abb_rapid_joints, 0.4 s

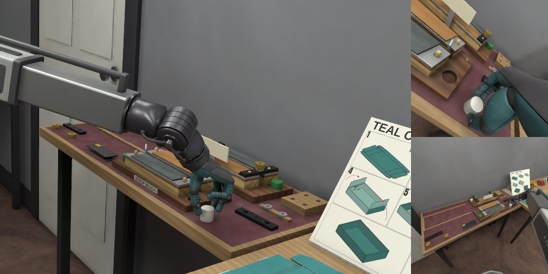R joints 36 81 212 33 -60 -64, 705 -358 32, 1 0 -100, 96 28 1, 35, tips 15 23 122, 24 73 123, 6 73 123, -9 31 79, -18 33 70. Torso joints 665. Base. Camera 232 -1396 527, 38 88 -28, 92 -37 9
MoveAbsJ [36.1,80.6,212.3,33.4,-60.2,-64.0], vmax, fine, tool0;
g_MoveTo 35.3;
Set_thumb [15.3,22.5,122.4];
Set_index [23.7,72.8,123.0];
Set_middle [6.4,72.8,123.0];
Set_ring [-8.7,31.1,78.5];
Set_little [-18.4,32.7,70.1];
Set_torso [664.6];
Set_base [0.0,0.0,0.0];

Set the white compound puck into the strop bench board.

MoveAbsJ [36.1,80.5,211.7,33.5,-60.1,-64.1], vmax, fine, tool0;
g_MoveTo 26.6;
Set_thumb [15.3,28.0,122.4];
Set_index [23.7,67.8,123.0];
Set_middle [6.3,68.3,123.0];
Set_ring [-8.7,30.9,78.2];
Set_little [-18.1,32.9,70.3];
Set_base [-0.1,0.2,0.0];
